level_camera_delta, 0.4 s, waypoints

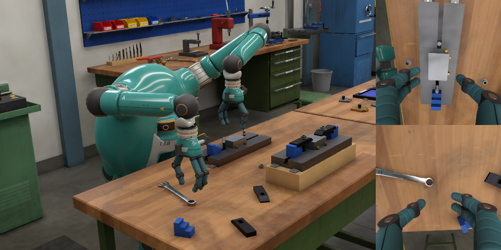R -25 576 1336, -1 100 0, 70 1 -71, 49, tips 0 -34 145, 12 33 146, -12 33 146. L 151 545 1830, 0 100 1, 71 0 -71, 70, tips 0 44 145, 12 -43 147, -12 -44 146. Base. Camera 665, -1 28 96, 100 5 0

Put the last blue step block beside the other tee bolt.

R500500500501500498501t500500500i500500500m500501500 L501500500500500500501t500500500i500499500m500500500 B504501506
